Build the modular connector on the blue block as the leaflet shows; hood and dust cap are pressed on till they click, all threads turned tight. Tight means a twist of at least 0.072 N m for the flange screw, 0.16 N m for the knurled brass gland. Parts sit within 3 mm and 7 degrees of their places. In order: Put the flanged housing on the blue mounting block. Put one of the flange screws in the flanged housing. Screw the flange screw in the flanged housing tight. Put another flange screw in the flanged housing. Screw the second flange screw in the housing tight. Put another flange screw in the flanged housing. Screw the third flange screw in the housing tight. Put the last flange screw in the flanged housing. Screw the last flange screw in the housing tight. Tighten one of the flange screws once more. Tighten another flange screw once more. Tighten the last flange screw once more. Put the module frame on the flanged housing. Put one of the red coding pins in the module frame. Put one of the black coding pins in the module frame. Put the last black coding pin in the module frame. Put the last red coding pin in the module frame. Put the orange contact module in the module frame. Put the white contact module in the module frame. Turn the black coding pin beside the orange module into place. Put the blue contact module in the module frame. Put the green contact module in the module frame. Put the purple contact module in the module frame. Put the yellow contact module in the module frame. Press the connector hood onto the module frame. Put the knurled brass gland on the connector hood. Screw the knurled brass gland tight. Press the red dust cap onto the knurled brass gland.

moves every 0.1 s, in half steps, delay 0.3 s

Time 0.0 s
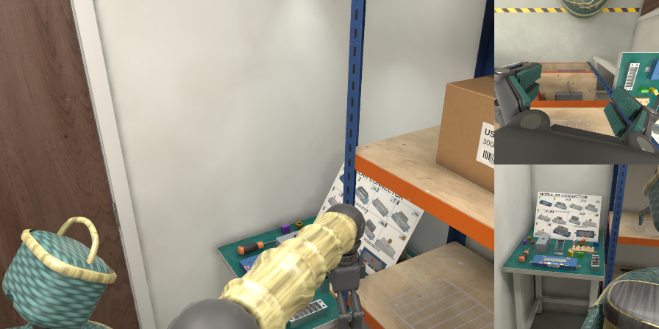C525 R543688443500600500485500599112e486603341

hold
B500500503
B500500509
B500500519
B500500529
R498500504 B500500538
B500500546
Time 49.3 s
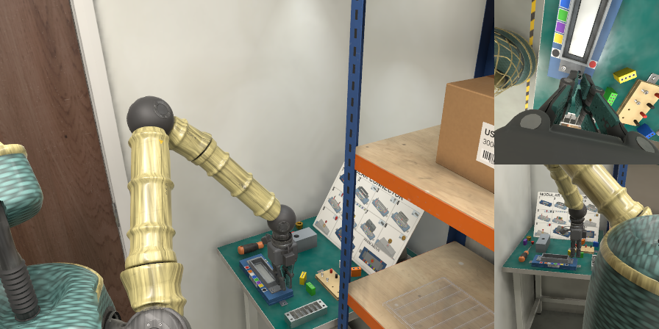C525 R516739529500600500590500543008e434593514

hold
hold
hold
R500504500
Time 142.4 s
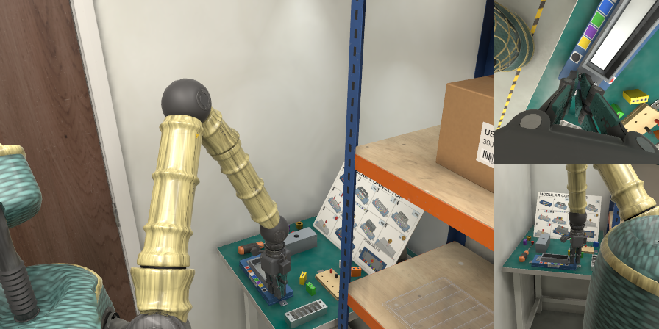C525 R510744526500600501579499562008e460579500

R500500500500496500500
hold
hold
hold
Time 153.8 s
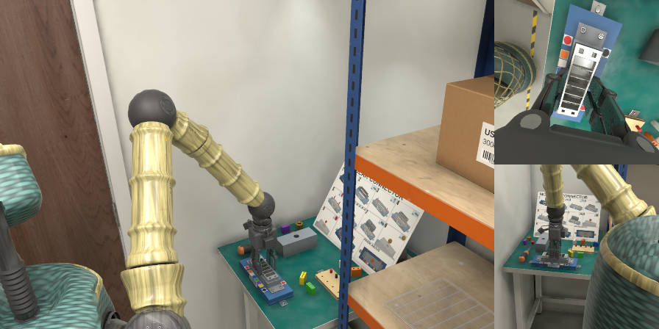C525 R501738551499600500590500543039e437587509

R500500500500500500500
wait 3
R500500500500500500516
hold
hold
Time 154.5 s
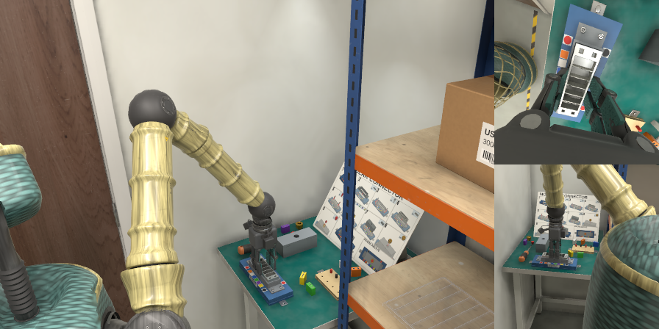C525 R501738551499600500590501544039e437587509

hold
hold
hold
R500484500501500498500
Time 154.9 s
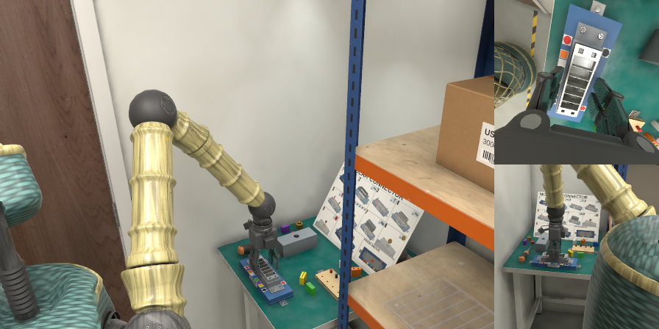C525 R501738551499600500590501544055e438587510

R503466499
R512448497501492498500
R531444494500482500500
R558464492500470500500
R578488490500458500500
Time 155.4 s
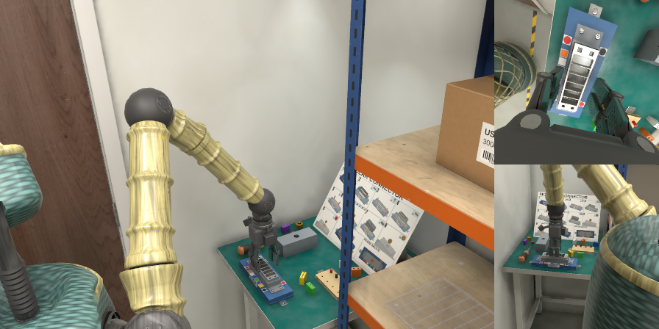C525 R502732551500600501589499546055e435584506

R585502488500450500500
R583502489500446500500
R576502489498444499500
R573502487498442499500
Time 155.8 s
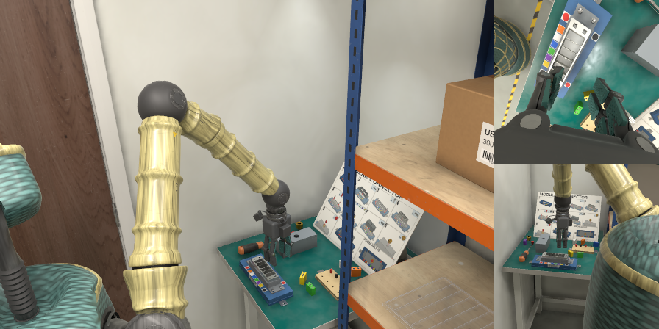C525 R516727549500600501575499566055e446580503

R572504489501442498500
R575504488501442498500
R574502490500440500500
R574502490500442500500
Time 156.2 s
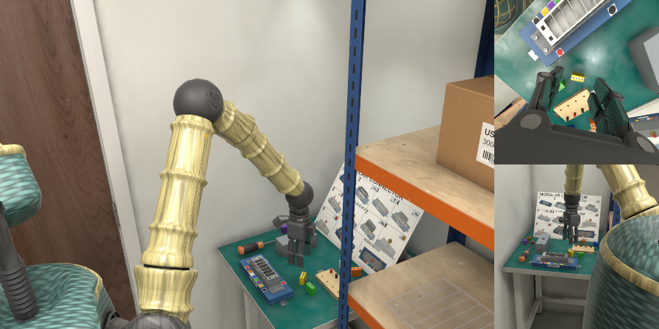C525 R535728546499600501535500594055e473579497

R576504489501444498500
R579504488501446498500
R582510487501450498500
R579520488501456498500
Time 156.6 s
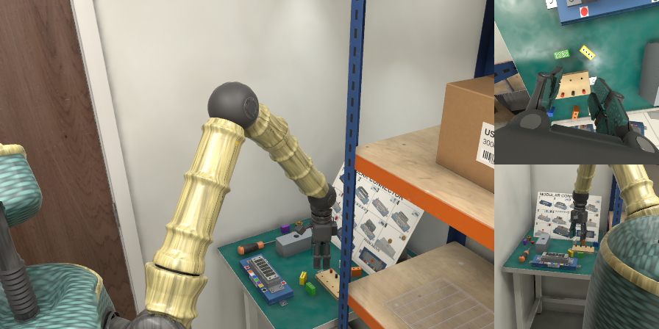C525 R552729544499600501491499600055e493581489

R556536491499470497500
R528546496498484499500
R507540499500494500500
R498526499501498498500
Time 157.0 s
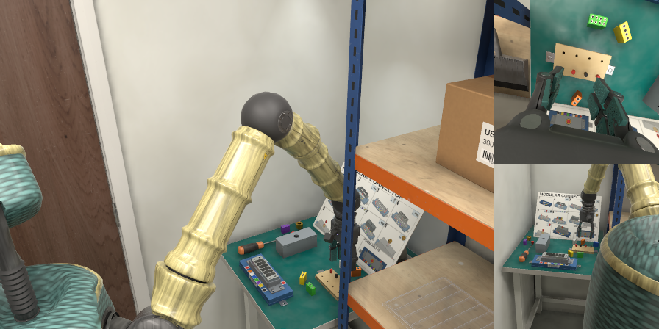C525 R567732542499600501461499592055e506585484

R496514498
R498506499
R498502499
hold
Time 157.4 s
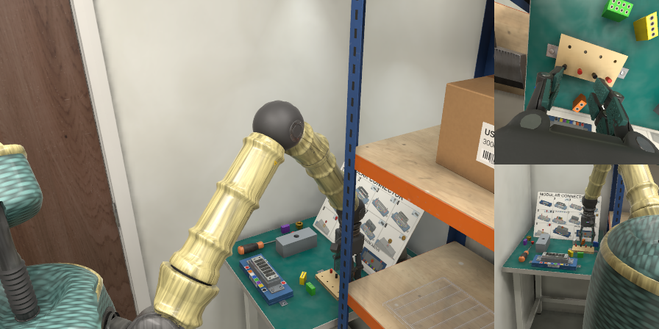C525 R569740542500600500457500590055e513591486

hold
hold
hold
hold
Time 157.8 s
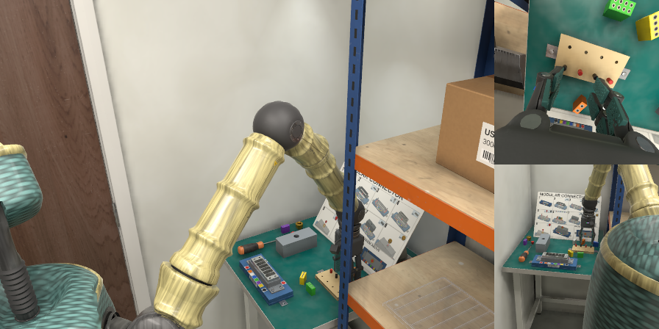C525 R569741541500600500457500590055e513592487

R498500499502500501463
hold
R498500499
R497502501
R497506501
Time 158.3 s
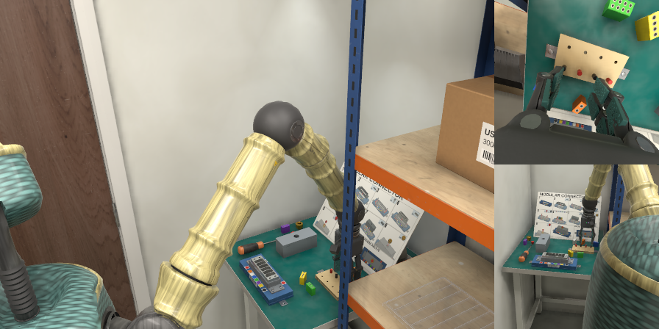C525 R569741541500600501457499590052e513591486

R498510499
R499514497
R498516499
R500514500
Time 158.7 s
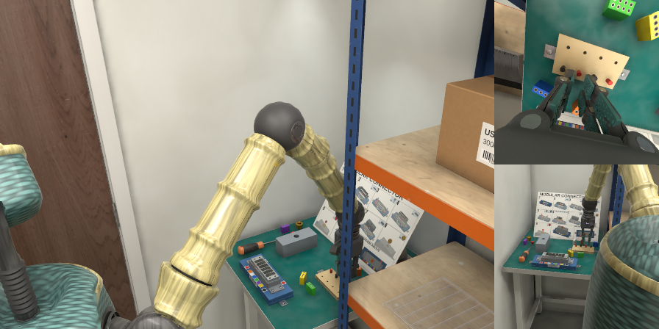C525 R569743542500600501457499590018e514592487

R500508500
hold
hold
hold
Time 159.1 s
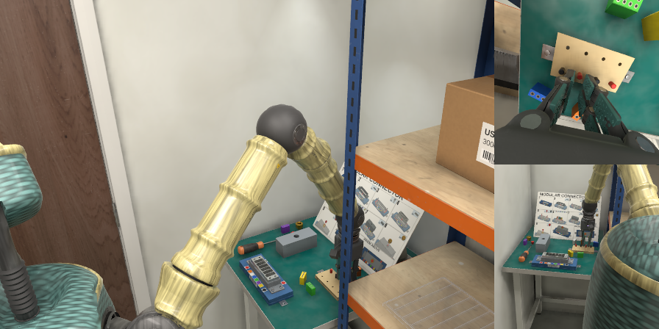C525 R569746542500600501457499590018e515594488

hold
R498500499500500500482
hold
hold
hold
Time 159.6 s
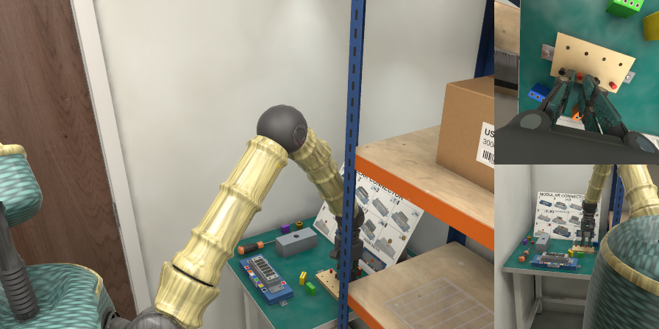C525 R569746542500600501457499590017e515594488

hold
hold
R498480499
R493462501
R470454509
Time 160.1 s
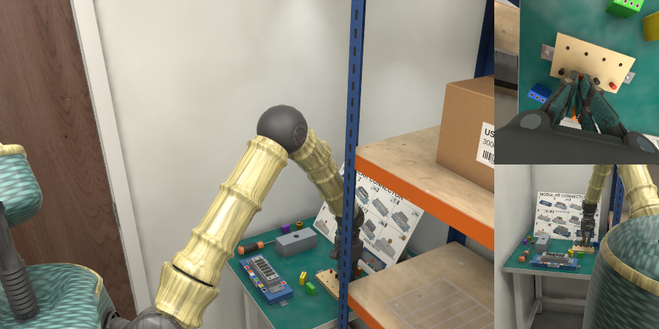C525 R569746541500600501457499590007e515594488

R445456518
R424462525
R412470528
R407474530
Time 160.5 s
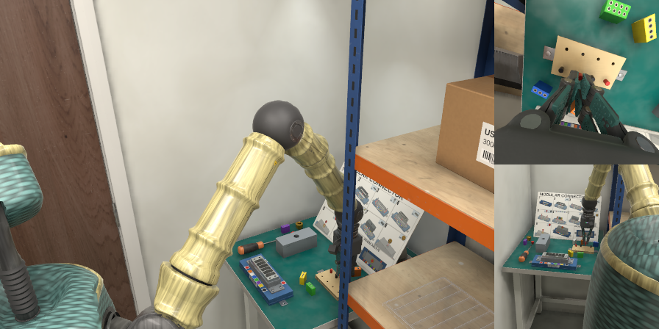C525 R564739543500600501457499590007e508588486

R404476531499500502500
R404476531
R405474529
R405474529e439478505
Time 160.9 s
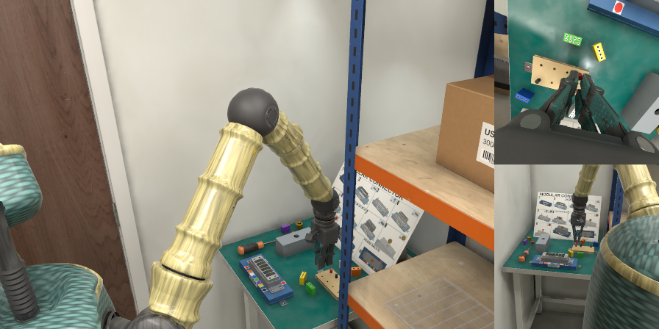C525 R548733548500600501457499590007e497583489

R407474530e439480505
R407476530e435484505
R406476532e435486505
R406480532e437488506
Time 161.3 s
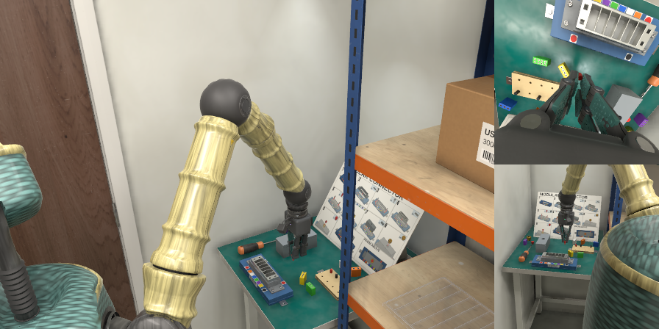C525 R524727556500600501457499590007e478577492

R410488529e441494510
R436516518e466508518
R466538509e492520525
R490544504e507522525
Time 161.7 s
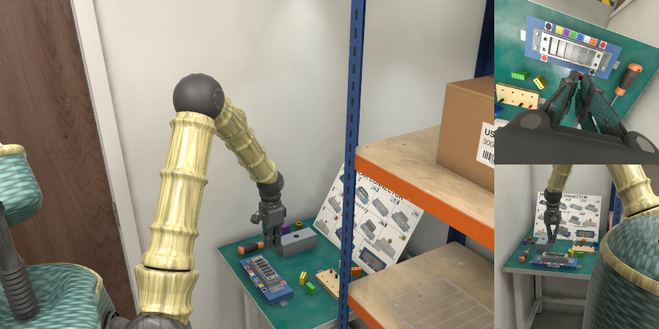C525 R506723562500600501457499590007e467574493

R499532502500500500500e512516518
R500516500
R498504499
hold
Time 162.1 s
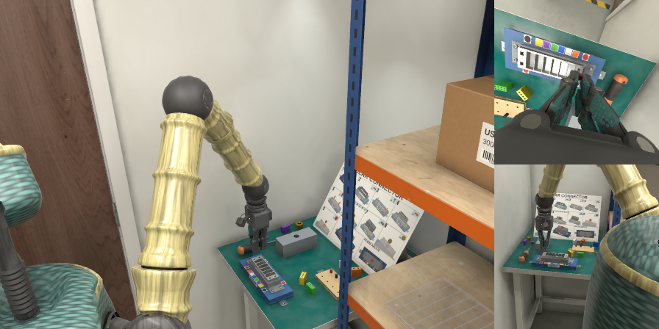C525 R497729565499600500457499590007e462577497

R500500500
hold
hold
hold
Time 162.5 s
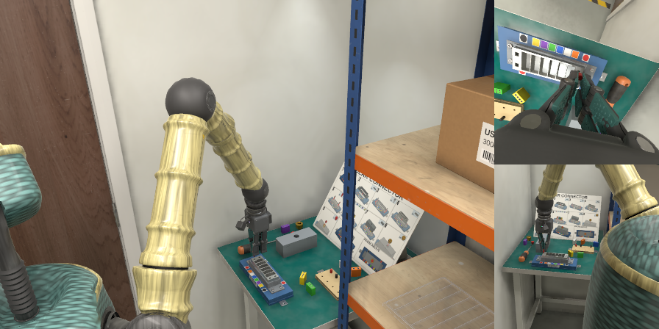C525 R497731565500600500457500590007e463579499

R500502500
R500506500
R500510500
R499512497
R499510497
R500510500
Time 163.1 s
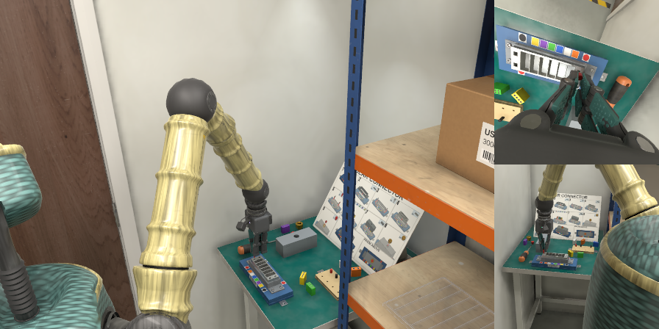C525 R497732565500600500457500590007e463579499

R500510500
R500510500
R500508500
R500504500
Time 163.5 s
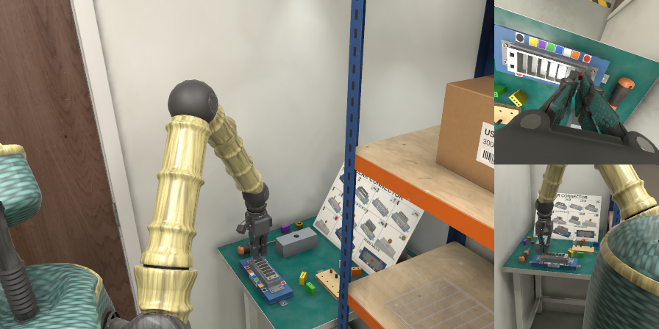C525 R497735565499600500457500590007e464581501

hold
hold
R500500500
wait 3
R500500500500500500510
hold
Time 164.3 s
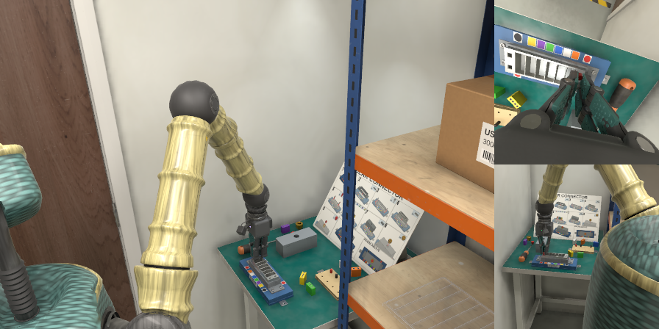C525 R497736565499600500457500590007e465581501

hold
hold
hold
hold
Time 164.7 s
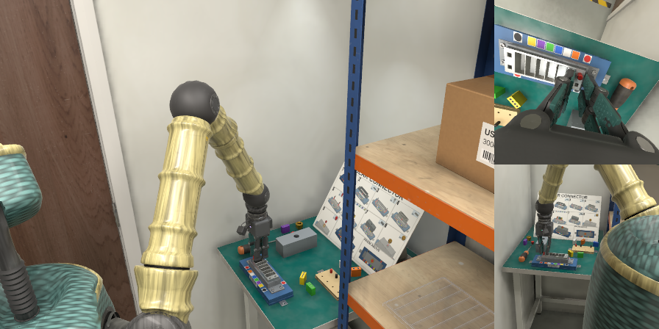C525 R497736565499600500457500590018e465581501

R500484500
R500466500
R508444497
R525436493
R556450487
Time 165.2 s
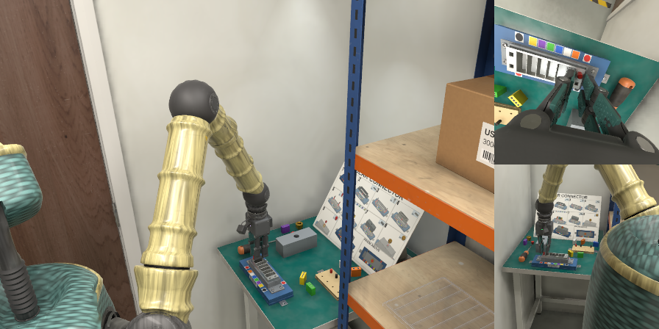C525 R497732565499600500457499590018e464579499

R583476479
R597494476
R599498477
R597498476
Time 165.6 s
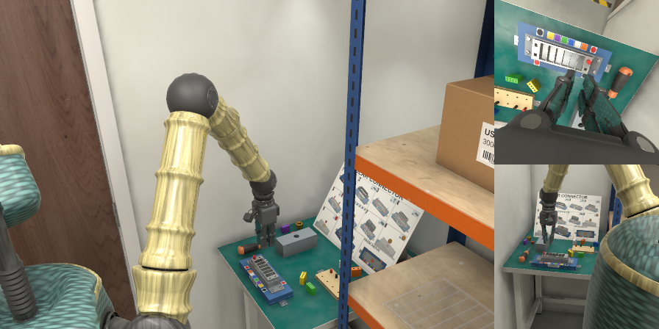C525 R509722562499600500457499590018e469575492

R595498475
R597500476
R600500475
R600500475
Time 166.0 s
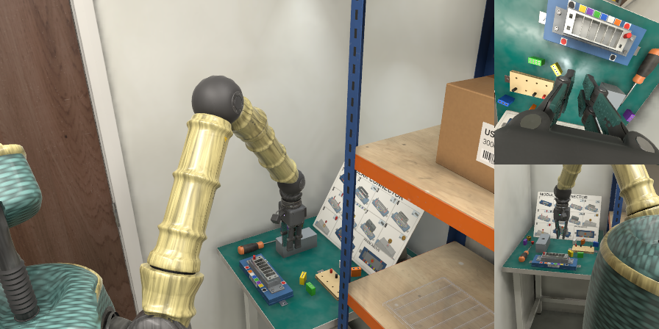C525 R530722557499600500457499590018e483577489

R597500476
R593510476
R585526479
R556558485
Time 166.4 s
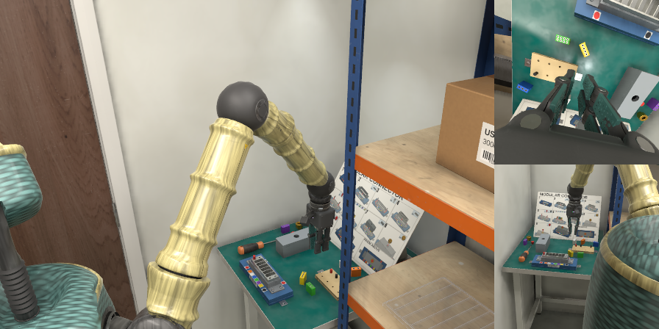C525 R550722552499600500457499590018e493579486

R527582492
R507582499
R498566499
R496542498
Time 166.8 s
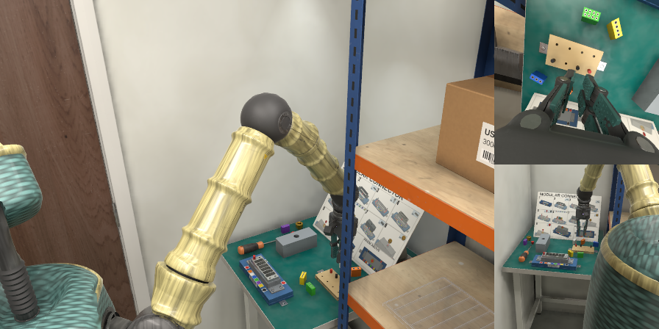C525 R566734548499600500457499590018e508589488

R496526498
R498514499
R498508499
hold
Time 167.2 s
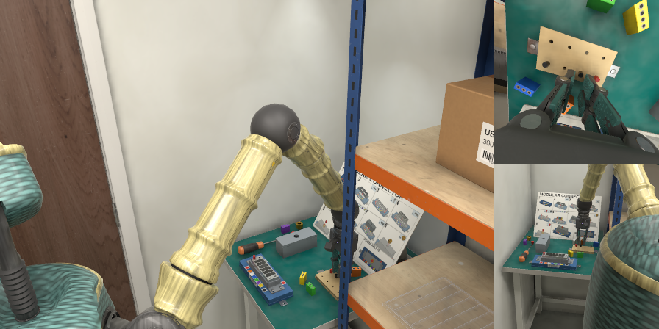C525 R566745548499600500457500590018e512595492

hold
hold
hold
R500498500500500500482
hold
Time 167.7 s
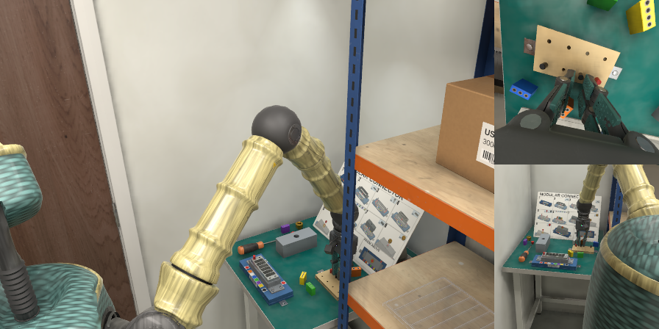C525 R566746548499600500457499590018e512596492

hold
hold
hold
R498500499
hold
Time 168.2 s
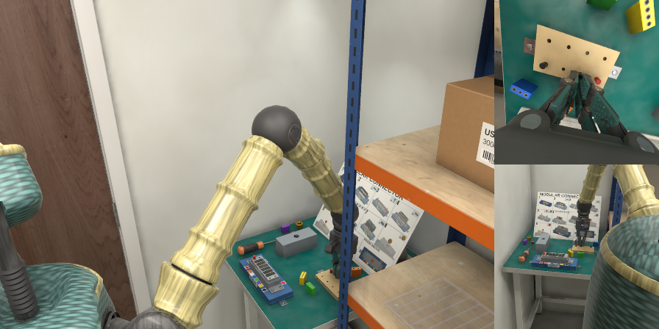C525 R566746548499600500457499590007e512596492

hold
R498482499
R491464501
R468452508e472468488
R443452517
R421460523
R407470526
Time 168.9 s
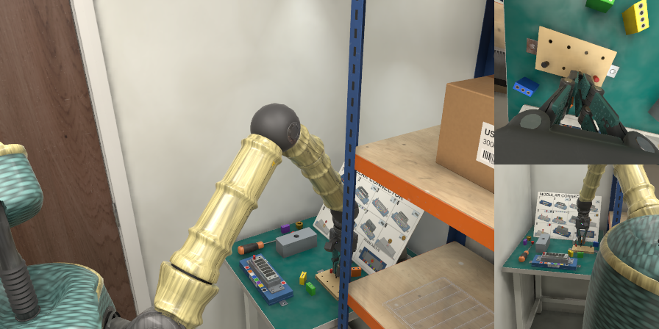C525 R564741548499600500457499590007e509592490

R403472529
R403470529
R401470528
R401472528
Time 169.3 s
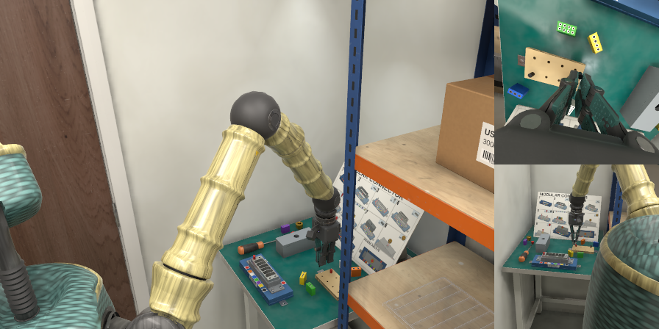C525 R549734553500600500457500590007e498586492

R403472529
R403472529
R401476528
R406486528
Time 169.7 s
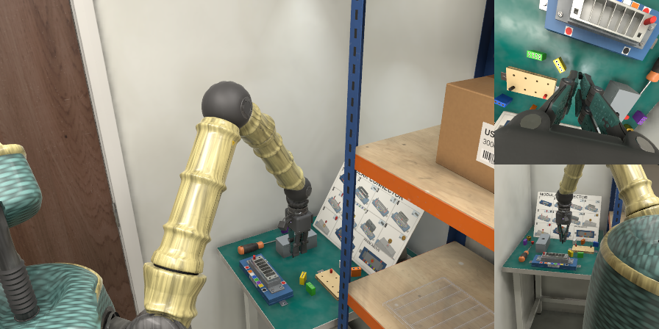C525 R525727560500600500457500590007e478579494

R433514520
R465538511
R488542503
R498530499
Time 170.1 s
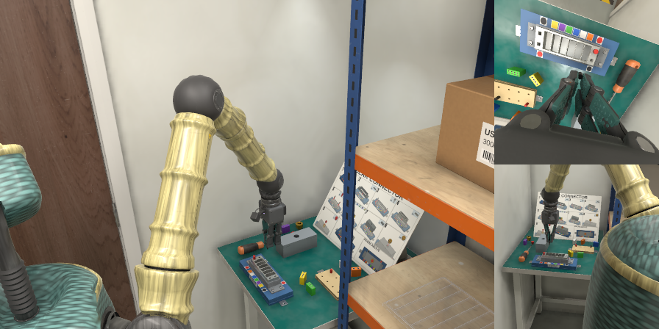C525 R507723565500600500457500590007e467576495

R498516499
R498506499
R500502500
hold
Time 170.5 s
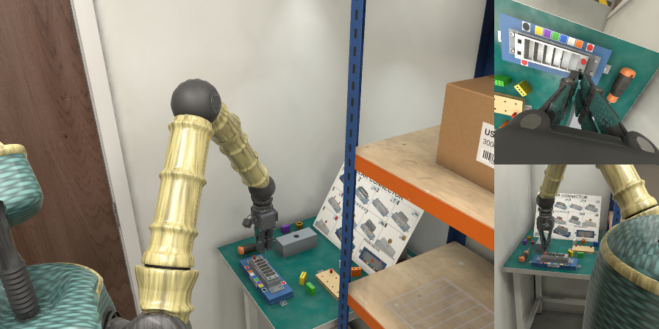C525 R502731567499600500457500590007e466580500

hold
hold
R500502500
R500508500
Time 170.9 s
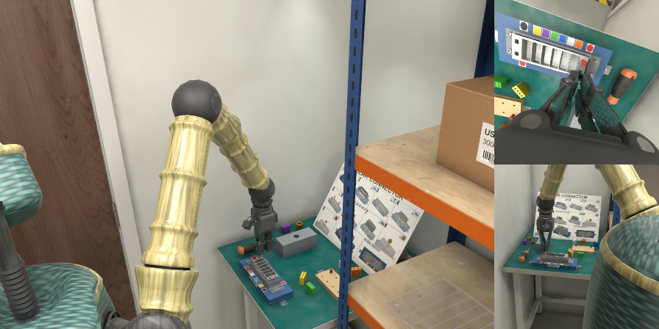C525 R502732567499600500457500590007e466580500

R498510499500498500500
R498510499
R498510499
R500510500
R500510500
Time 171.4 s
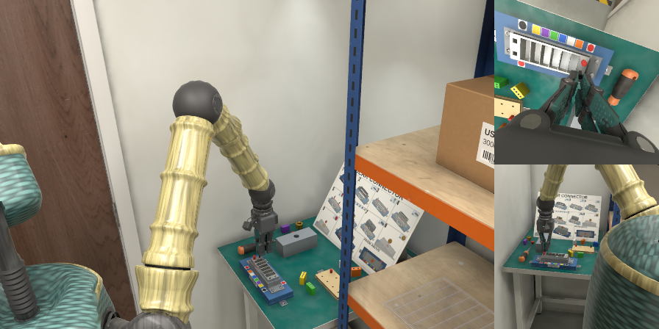C525 R502734567499600500456500590007e467581501

hold
R500504500
hold
hold
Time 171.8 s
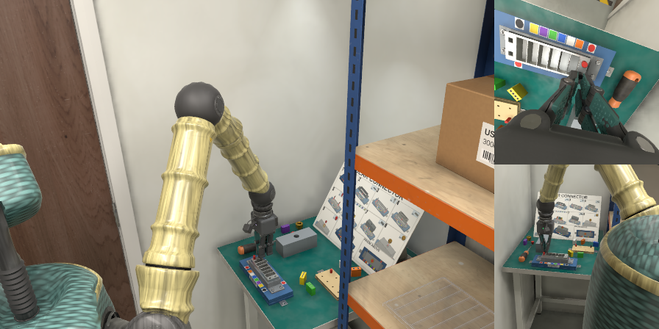C525 R502736567499600500456499590007e468582502

R500500500
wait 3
R500500500500500500510
hold
hold
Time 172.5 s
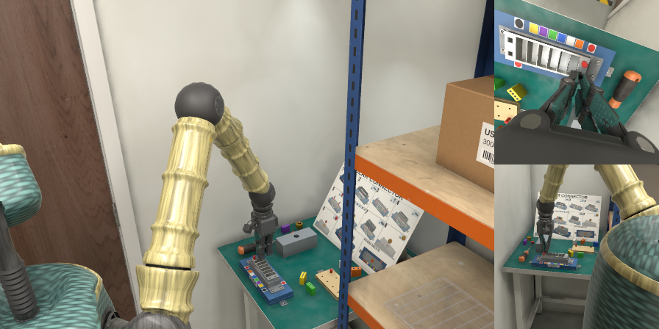C525 R502736567499600500456500590007e468582502

hold
hold
hold
R498482499
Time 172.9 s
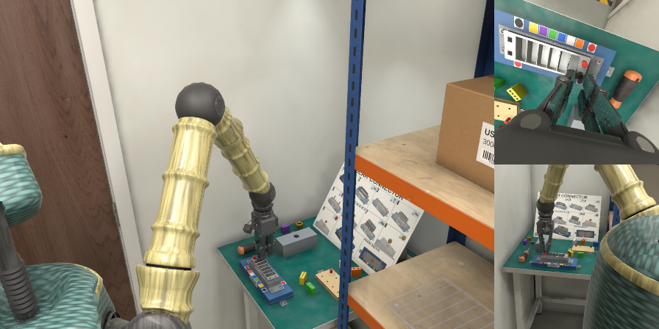C525 R502736567499600500456500590018e468582502

R502464496500502500500
R516448487500510500500
R537446479500518500500
R562468466500530500500
R580494455500542500500
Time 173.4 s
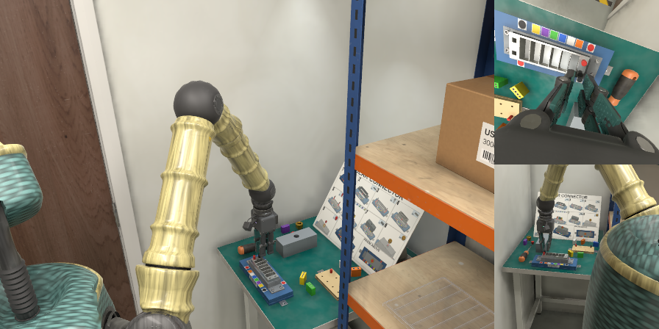C525 R503731566499600500457499591018e466579498

R586508451498550499500
R583510453498554499500
R578510455500556500500
R576508454501558498500
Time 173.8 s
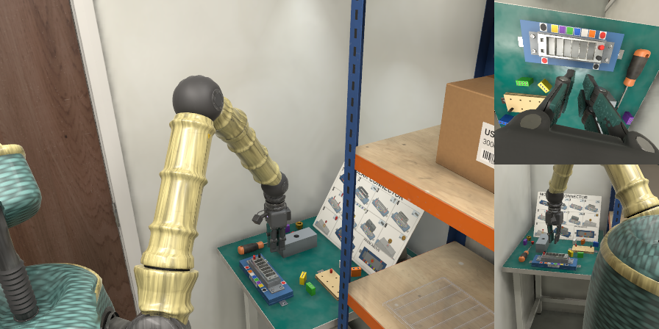C525 R515725560499600501477499597018e469577495

R578508455499560497500
R575510456498560499500
R574510458498560499500
R577508457500560500500
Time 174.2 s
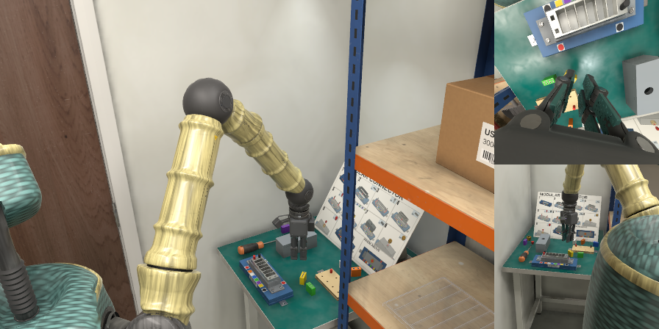C525 R535728548499600501526500597018e475580497

R578508455500556500500
R581512452498554499500
R580522454499550497500
R572536459501542498500
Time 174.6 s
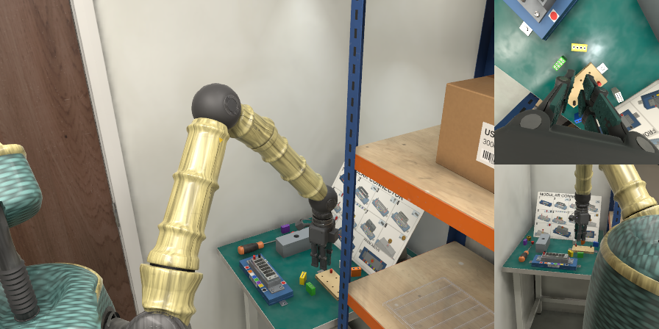C525 R552730539498600500566501575018e480585500

R547550472501530498500
R521556487500518500500
R503546497
R498532499
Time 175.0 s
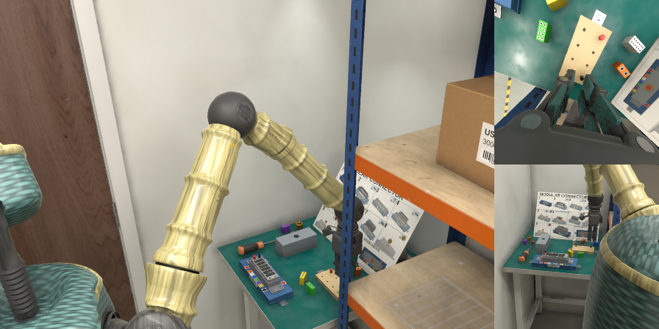C525 R568736529499600501588501548018e490592504

R497516497
R498506499
hold
hold
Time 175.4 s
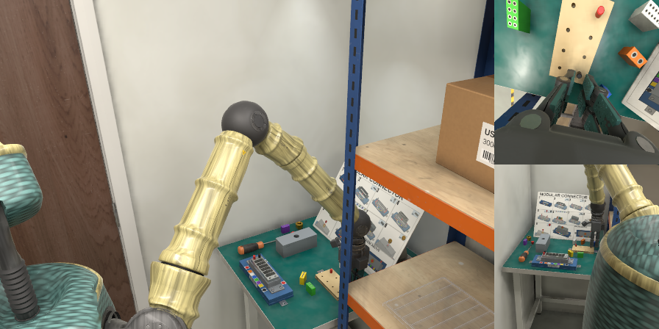C525 R570746528499600500590501543018e494597506

hold
R498500499
hold
hold
hold
